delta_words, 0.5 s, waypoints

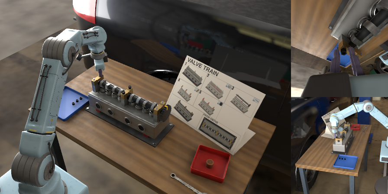R -229 839 1203, 1 100 0, 22 0 -98, 21. Base. Camera 1030, 0 64 77, 100 0 0

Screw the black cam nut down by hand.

R left 7 near 8 ccw 63 B500500500
